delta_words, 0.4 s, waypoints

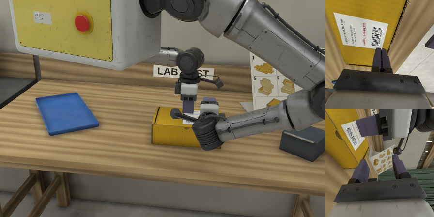R 154 439 977, 12 7 99, 1 -100 7, 60. L 98 477 1070, 0 100 0, -11 0 -99, 1. Base. Camera 608, 1 41 91, 100 -2 0

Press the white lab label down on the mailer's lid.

R left 2 down 1 tipaway 0 L left 88 up 58 near 4 tipaway 0 open 54 B500500500
